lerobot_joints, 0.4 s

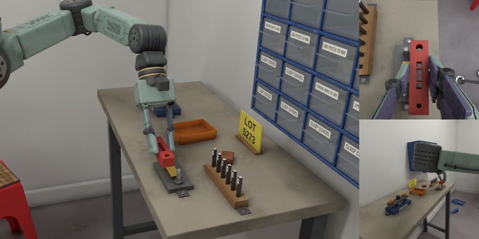R joints -29 100 85 125 71 60 15, 509 -337 89, -16 -47 -87, -94 33 0, 28. Torso joints 617. Base. Camera 22 -990 508, 58 71 -40, 78 -62 3
{"j1.pos": -28.8, "j2.pos": 100.5, "j3.pos": 84.6, "j4.pos": 124.5, "j5.pos": 70.8, "j6.pos": 59.7, "j7.pos": 15.2, "grip.pos": 23, "t1.pos": 617.5, "forward.pos": 0.0, "left.pos": 0.0, "turn_left.pos": 0.0}

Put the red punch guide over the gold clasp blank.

{"j1.pos": -27.4, "j2.pos": 100.1, "j3.pos": 85.4, "j4.pos": 122.2, "j5.pos": 71.0, "j6.pos": 59.8, "j7.pos": 16.2, "grip.pos": 0, "t1.pos": 617.5, "forward.pos": -0.1, "left.pos": 0.0, "turn_left.pos": 0.0}
